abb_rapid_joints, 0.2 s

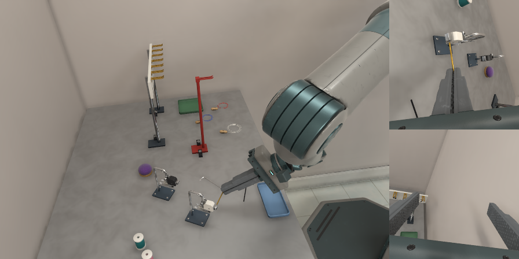R joints 139 20 -117 115 51 -46 -98, 676 49 640, 84 40 -37, 51 -82 28, 128. L joints 52 85 -125 132 -26 -82 36, 349 571 81, 66 49 -58, 57 18 80, 2. Torso joints 820. Camera -49 1059 769, 58 -56 -59, -73 -67 -8
T_ROB_R: MoveAbsJ [139.1,20.4,-117.1,115.2,51.0,-46.5,-98.1], vmax, fine, tool0;
T_ROB_R: g_MoveTo 128.0;
T_ROB_L: MoveAbsJ [52.0,84.6,-124.8,131.7,-26.0,-81.6,35.8], vmax, fine, tool0;
T_ROB_L: g_MoveTo 1.5;
Set_torso [820.5];

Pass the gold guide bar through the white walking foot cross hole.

T_ROB_L: MoveAbsJ [51.9,85.3,-124.8,131.2,-26.4,-80.4,36.1], vmax, fine, tool0;
T_ROB_L: g_MoveTo 0.4;
